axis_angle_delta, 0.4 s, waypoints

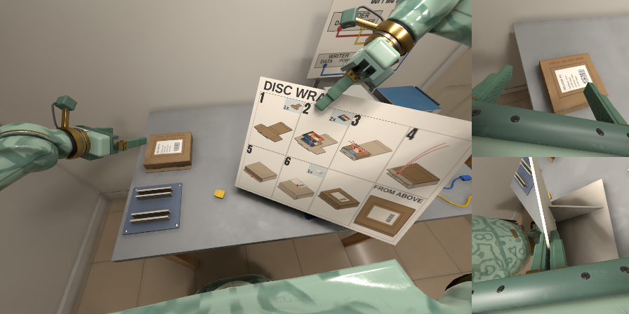R 439 -240 274, -14 64 -76, 74 -44 -51, 3. L 555 256 130, 69 -36 -62, -46 -89 0, 110. Base. Head -9 53. Camera 154 -11 508, 59 -9 -80, -15 -99 0

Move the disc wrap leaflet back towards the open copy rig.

right position: 1.9 3.1 -0.2; rotation: 0.00 -0.01 1.00 14.6; gripper: 0.0
left position: 0.0 0.0 0.0; rotation: -0.82 -0.30 -0.48 0.1; gripper: 11.0
base: 0.0 0.0 0.0
